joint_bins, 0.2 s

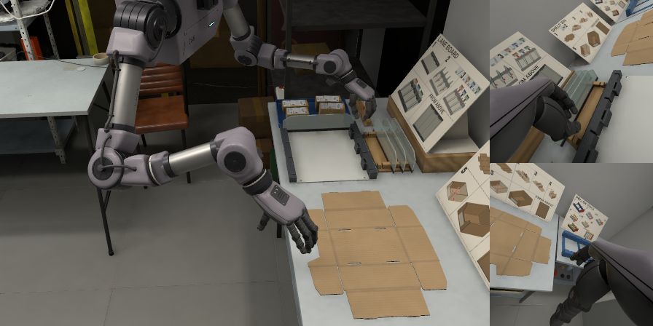R joints -2 40 120 31 -76 19, 468 -407 270, 0 0 -100, 100 0 0, 96, tips 15 -12 123, 26 105 124, 5 106 125, -16 106 122, -40 102 103. L joints -1 29 94 38 -51 -12, 492 410 119, 9 -5 -99, -98 19 -10, 13, tips 16 -33 124, 22 -61 125, 5 -61 125, -12 -62 122, -31 -62 109. Torso joints 612. Base. Camera 685 -1134 1016, -32 74 -59, 93 38 -2

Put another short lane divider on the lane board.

128 128 128 128 128 128 255 128 128 128 128 128 128 128 128 128 128 128 128 128 128 128 151 99 108 64 122 177 36 128 128 128 128 128 128 128 128 128 128 128 128 128 128 128 128 128 128 128
